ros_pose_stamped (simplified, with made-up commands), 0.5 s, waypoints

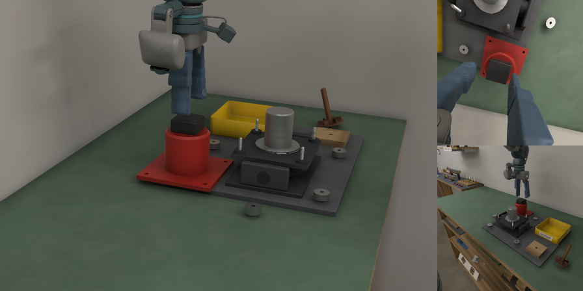R 702 233 141, 0 0 -100, -29 96 0, 62. Camera 40 1086 488, 53 -77 -36, -82 -58 4
pose: {position: {x: 0.7021, y: 0.2329, z: 0.1411}, orientation: {x: 0.149, y: -0.989, z: 0.001, w: 0.002}}
gripper: {position: 0.0623}

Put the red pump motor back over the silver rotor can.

pose: {position: {x: 0.7032, y: 0.2311, z: 0.1054}, orientation: {x: 0.149, y: -0.989, z: -0.001, w: -0.001}}
